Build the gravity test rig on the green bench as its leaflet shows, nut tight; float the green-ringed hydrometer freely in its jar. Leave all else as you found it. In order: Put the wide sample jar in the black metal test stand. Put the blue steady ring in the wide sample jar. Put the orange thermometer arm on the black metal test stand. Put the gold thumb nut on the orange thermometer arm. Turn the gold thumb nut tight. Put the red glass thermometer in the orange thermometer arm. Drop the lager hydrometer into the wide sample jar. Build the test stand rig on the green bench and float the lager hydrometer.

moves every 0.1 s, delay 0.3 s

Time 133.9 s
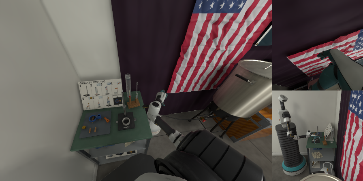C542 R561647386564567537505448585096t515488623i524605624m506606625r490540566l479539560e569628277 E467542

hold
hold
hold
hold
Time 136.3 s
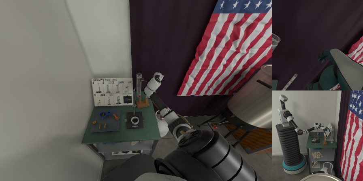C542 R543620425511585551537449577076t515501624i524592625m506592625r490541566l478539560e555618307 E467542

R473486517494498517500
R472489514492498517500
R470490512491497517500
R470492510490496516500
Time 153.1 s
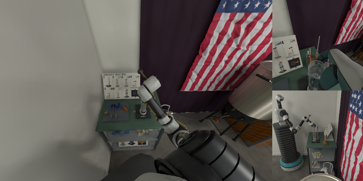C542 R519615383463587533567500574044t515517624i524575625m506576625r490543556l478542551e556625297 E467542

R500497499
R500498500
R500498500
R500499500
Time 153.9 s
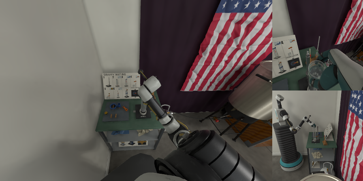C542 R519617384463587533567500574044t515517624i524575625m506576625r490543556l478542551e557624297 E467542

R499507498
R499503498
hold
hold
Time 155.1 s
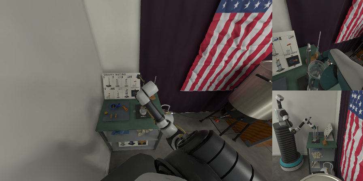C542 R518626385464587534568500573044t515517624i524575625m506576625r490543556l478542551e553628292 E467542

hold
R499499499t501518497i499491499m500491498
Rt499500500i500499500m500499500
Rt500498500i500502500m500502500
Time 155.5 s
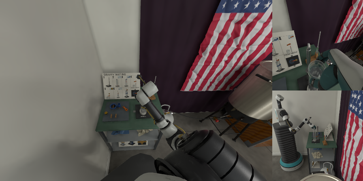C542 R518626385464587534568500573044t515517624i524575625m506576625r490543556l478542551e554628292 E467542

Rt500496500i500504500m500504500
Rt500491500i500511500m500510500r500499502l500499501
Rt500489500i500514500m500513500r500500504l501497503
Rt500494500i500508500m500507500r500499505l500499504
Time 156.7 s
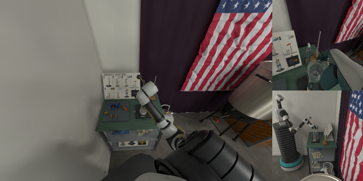C542 R518626385464587534568500573067t515506624i524587626m506588626r490540565l478539559e554628292 E467542

R499499500
hold
hold
hold
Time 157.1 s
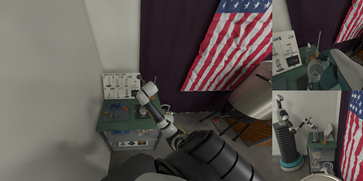C542 R518626385464587534568500573067t515506624i524587626m507587626r490540566l479539559e554628292 E467542

R501493498t500512500i500489500m500489500
R503486495t500508500i500496500m500496499r500501499
R506475492t500503500i500497500m500496500r500501500
R505467491t500503500i500496500m500496500
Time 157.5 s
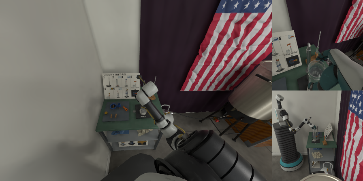C542 R519625385464587534568500573063t515508624i524585626m507585626r490540566l479539559e554628292 E467542

R490465493501501501500
R470470498503503502500t500504500
R453483503503504503500t500507499i499496499m500496499r500500499
R447497507501505502500t501518496i499491498m499490497r500500497l500501498
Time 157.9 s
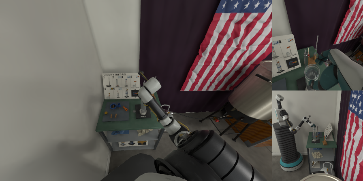C542 R517612382464586535569500573047t515515625i524578626m507577626r490541566l479539559e554625297 E467542

R448512509500507502500t500501500i500499500m499500500r500499500l501500500
R454523510500508502500t500495501i501503501m500503501r500500501l500500501
R464535509501508501500
R472542508501509501500i500502500
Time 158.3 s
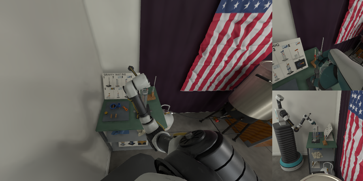C542 R498613386464585539575501566033t515524623i523573625m506573625r490540565l479539559e520627296 E467542

R482548507501509501500
R489551506501508502500
R496553504502507502500
R500551502502507501500
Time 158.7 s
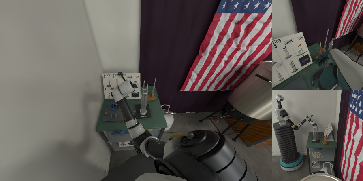C542 R488631390468584544582501557044t515518624i524576625m506576625r490540566l478539560e509628289 E467542

R503549500503506501500
R503543498503505501500
R503532496502504501500
R501518497
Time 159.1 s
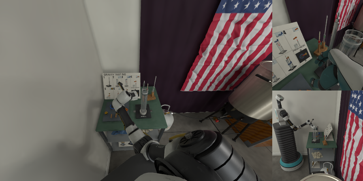C542 R488650392471582549587501550044t515518624i524576625m506576625r490540566l478539560e512630284 E467542

R500508498501501500500
hold
hold
hold
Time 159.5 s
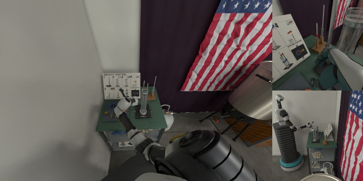C542 R489660391472581552589501547044t515518624i524576625m506576625r490540566l478539560e513631282 E467542

B500499505
B501496517
R500498499 B503491535
B504487551
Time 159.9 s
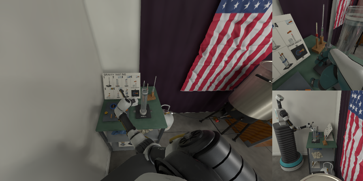C542 R489660391472581552589501546044t515518624i524576625m506576625r490540566l478539560e513631282 E467542

B505485561
B505484564
B505485560
B504487550
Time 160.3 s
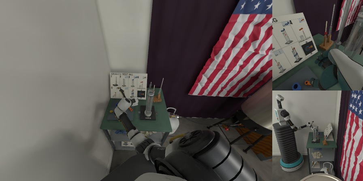C542 R489660391472581552589501546044t515518624i524576625m506576625r490540566l478539560e513631283 E467542

B503491536
B501496517
hold
hold
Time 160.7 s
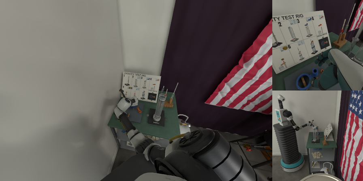C542 R488660391472581552589501546044t515518624i524576625m506576625r490540566l478539560e512631281 E467542

hold
hold
hold
hold
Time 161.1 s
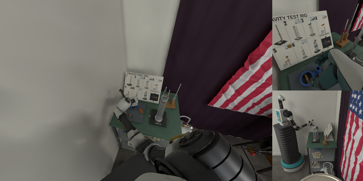C542 R489660391472581552589501546044t515518624i524576625m506576625r490540566l478539560e513631282 E467542

hold
hold
R504502500
R510509501500499500500
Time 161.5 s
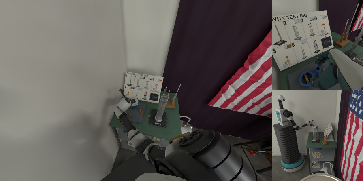C542 R489660391472581552589501546044t515518624i524576625m506576625r490540566l478539560e513631282 E467542

R519520501499498500500
R526529499499498499500
R529534496500498499500
R528532493500497499500
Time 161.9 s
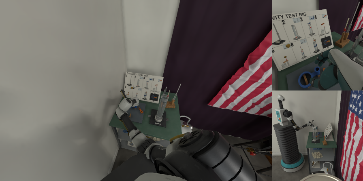C542 R493665392472581551588501548044t515518624i524576625m506576625r490540566l478539560e517632282 E467542

R522524493
R514514495500498500500
R505506498
R501501499
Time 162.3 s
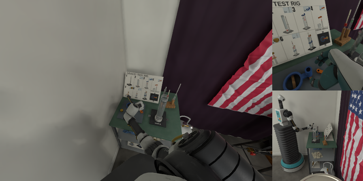C542 R504678390471582549586500550044t515518624i524576625m506576625r490540566l478539560e527635279 E467542

hold
hold
R498501502t500504500i500499500m500498500
R496504505t500511499i500495500m500495499r500500498l501500498
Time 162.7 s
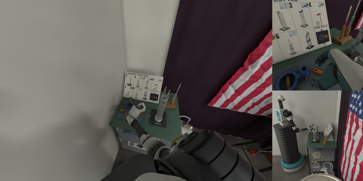C542 R505680389470582549586500551044t515518624i524576625m506576625r490540566l478539560e528635279 E467542

R492507511501501499500t500505499i500498500m500498499r500500499l501500499
R489510515t501511498i500494499m500494498r500500498l500500498
R488511516t500495500i500501500m500501500r500500501l500500501
R490510515t500495501i500501500m500501501
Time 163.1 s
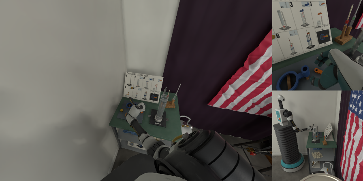C542 R504682392471582549586500551033t515525624i524573625m506573625r490540565l479539559e526634282 E467542

R493507511
R495504507
R497502502
hold
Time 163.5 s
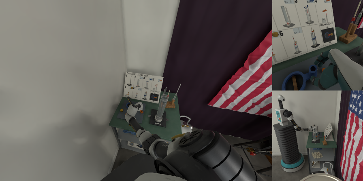C542 R500687398471582550586499551037t515521624i524573625m506573625r490540566l479539560e521631289 E467542

hold
R500498499
hold
hold
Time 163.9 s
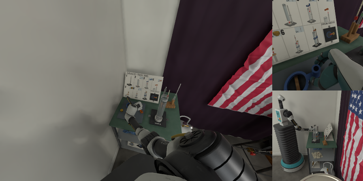C542 R499687399471582550586499551038t515521624i524573625m506573625r490540566l479539560e520630290 E467542

hold
R501498499
hold
hold
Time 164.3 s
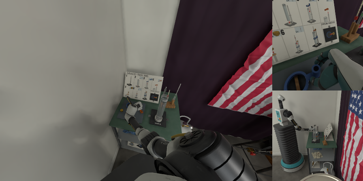C542 R499688399471582550586499551038t515521624i524573625m506573625r490540566l479539560e520630290 E467542

hold
Rt500512500i500489500m500488500
hold
Ri500489500m500489500
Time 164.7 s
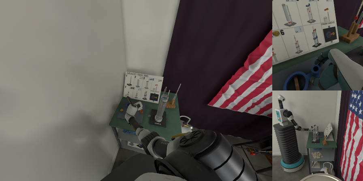C542 R499687399471582550586499551038t515521624i524573625m506573625r490540566l479539560e520630290 E467542

Rt500504499i500501500m500499499
Rt501510497i499499499m500497498r500500497l500500498
Rt501511496m500497497l501500497
Rt500509497r500500497
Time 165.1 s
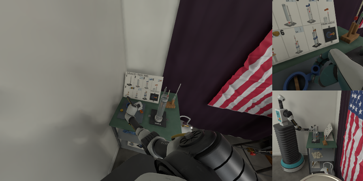C542 R499687399471582550586499551023t515527625i524565626m506565626r490540566l479539560e520630290 E467542

Rt500510498i499494499m499493498r500500497l501501497
Rr500500497
Rl500500498
Rr500500497l500500498
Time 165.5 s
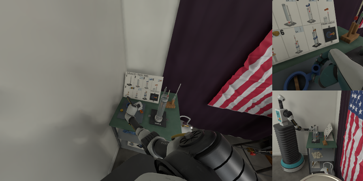C542 R499688399471582550586499551022t515529624i523566625m506566625r490540562l479539556e520630290 E467542

R500497499
R500492499t501511497r500501497l500501498
R500485499
R500472501500497500500
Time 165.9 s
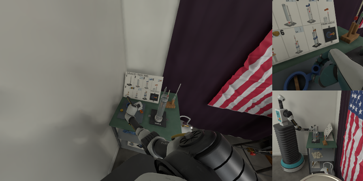C542 R499687399471582550586499551022t515529625i523565626m506565626r490540559l479540554e520630290 E467542

R501461502500493500500r500501499l500501499
R502457505500487500500
R504459506500483500500
R504461506501481500500r499501499l500501499
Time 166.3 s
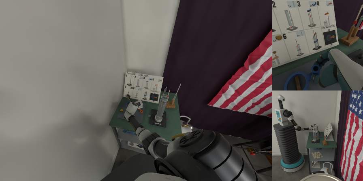C542 R500676400468582548583499556022t515529625i523565626m506565626r490542557l478541552e523631289 E467542

R504462505501480500500
R503462505501480500500
R503461504500480500500
R502462503500480500500
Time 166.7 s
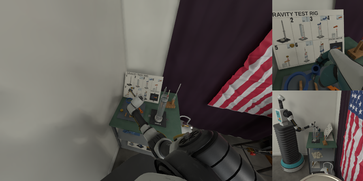C542 R501662402458582539568499574022t515529625i523565626m506565626r490542556l478542551e532632289 E467542

R502462503500480500500
R503463502500480500500t501513496i500494498m500493497
R503462502500480500500t501514496m500492497
R503463500500480500500t501515496
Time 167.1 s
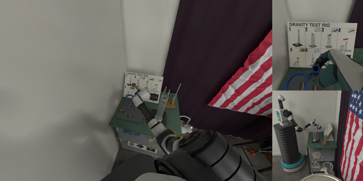C542 R502646404448582524541499591022t515529625i523565626m506565626r490542556l478542551e543629295 E467542

R503462500500480500500i499494498
R503462498500480500500
R503460498500480500500
R504461496499480500500
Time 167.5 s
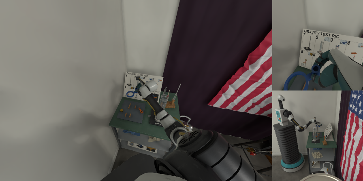C542 R503631404443582509514499599021t515529624i524565625m506565625r490542556l478542551e556621303 E467542

R505461495499481500500
R506461494499481500500
R507459493499480500500
R508459491499480501500
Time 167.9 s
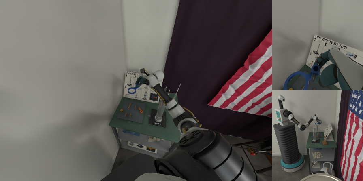C542 R504618402443582494489499599021t515529624i524565625m506565625r490542556l478542551e567609311 E467542

R509459489500481501500
R510463489500482500500
R509467489500484500500t500513497i499495499m500493498
R506475491500488501500t501514496i499494499
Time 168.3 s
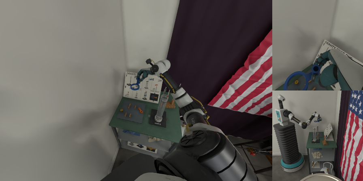C542 R507602398447582479462500593021t515529624i524565625m506565625r490542556l478542551e573596318 E467542

R504484494500492501500t500511497i499496499m500494498
R502492496
R500496498499499500500
Rt501511497
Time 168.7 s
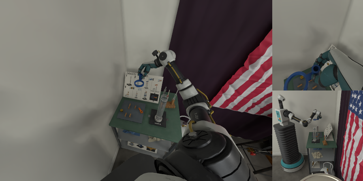C542 R511592394451582469446499584021t515529624i524565625m506565626r490542556l478542551e574589321 E467542

hold
hold
hold
hold
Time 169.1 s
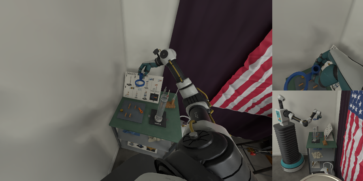C542 R511592394452582468445500584022t514529624i523565625m506565626r490542556l478542551e574589322 E467542

R499499498
hold
R499498498
hold
